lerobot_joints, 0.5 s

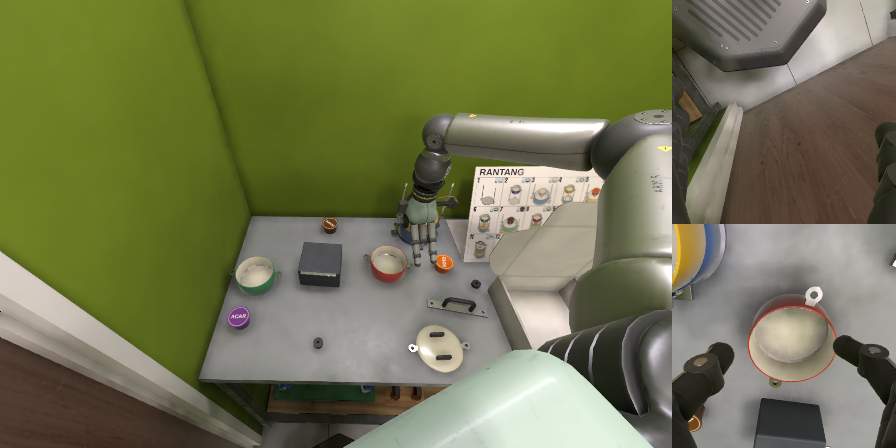R joints 101 63 -116 93 -74 4 -46, 511 -440 963, 0 0 -100, -97 25 0, 70, tips 0 -45 145, 23 98 133, 0 42 146, -23 102 129. L joints -42 5 -9 126 0 -97 -46, 163 197 755, -22 0 -98, -56 82 12, 126, tips 0 76 145, 23 -74 147, 0 -74 147, -23 -74 147. Torso joints 814. Base. Head -24 46. Camera 127 -34 1542, 63 -28 -72, -41 -91 0
{"right_j1.pos": 101.0, "right_j2.pos": 63.3, "right_j3.pos": -115.7, "right_j4.pos": 92.8, "right_j5.pos": -73.5, "right_j6.pos": 4.0, "right_j7.pos": -46.4, "right_grip.pos": 55, "right_thumb_x.pos": 0.0, "right_thumb_y.pos": -45.2, "right_thumb_z.pos": 144.9, "right_index_x.pos": 23.0, "right_index_y.pos": 98.1, "right_index_z.pos": 133.1, "right_middle_x.pos": 0.0, "right_middle_y.pos": 42.5, "right_middle_z.pos": 146.4, "right_ring_x.pos": -23.0, "right_ring_y.pos": 102.4, "right_ring_z.pos": 129.4, "left_j1.pos": -41.6, "left_j2.pos": 4.5, "left_j3.pos": -8.5, "left_j4.pos": 126.0, "left_j5.pos": 0.3, "left_j6.pos": -96.5, "left_j7.pos": -45.6, "left_grip.pos": 100, "left_thumb_x.pos": 0.0, "left_thumb_y.pos": 75.7, "left_thumb_z.pos": 144.9, "left_index_x.pos": 23.0, "left_index_y.pos": -74.0, "left_index_z.pos": 146.5, "left_middle_x.pos": 0.0, "left_middle_y.pos": -74.0, "left_middle_z.pos": 146.5, "left_ring_x.pos": -23.0, "left_ring_y.pos": -74.0, "left_ring_z.pos": 146.5, "t1.pos": 814.1, "forward.pos": 0.0, "left.pos": 0.0, "turn_left.pos": 0.0, "pan.pos": -24.2, "tilt.pos": 45.8}

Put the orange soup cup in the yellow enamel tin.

{"right_j1.pos": 95.5, "right_j2.pos": 71.8, "right_j3.pos": -116.5, "right_j4.pos": 86.8, "right_j5.pos": -69.7, "right_j6.pos": 4.2, "right_j7.pos": -44.3, "right_grip.pos": 56, "right_thumb_x.pos": 0.0, "right_thumb_y.pos": -44.9, "right_thumb_z.pos": 145.0, "right_index_x.pos": 23.0, "right_index_y.pos": 102.0, "right_index_z.pos": 129.2, "right_middle_x.pos": 0.0, "right_middle_y.pos": 42.8, "right_middle_z.pos": 146.4, "right_ring_x.pos": -23.0, "right_ring_y.pos": 102.2, "right_ring_z.pos": 129.8, "left_j1.pos": -41.6, "left_j2.pos": 4.4, "left_j3.pos": -8.5, "left_j4.pos": 126.0, "left_j5.pos": 0.3, "left_j6.pos": -96.5, "left_j7.pos": -45.8, "left_grip.pos": 100, "left_thumb_x.pos": 0.0, "left_thumb_y.pos": 75.7, "left_thumb_z.pos": 144.9, "left_index_x.pos": 23.0, "left_index_y.pos": -74.0, "left_index_z.pos": 146.6, "left_middle_x.pos": 0.0, "left_middle_y.pos": -74.0, "left_middle_z.pos": 146.5, "left_ring_x.pos": -23.0, "left_ring_y.pos": -74.0, "left_ring_z.pos": 146.6, "t1.pos": 814.1, "forward.pos": 0.0, "left.pos": 0.0, "turn_left.pos": 0.0, "pan.pos": -24.1, "tilt.pos": 45.8}
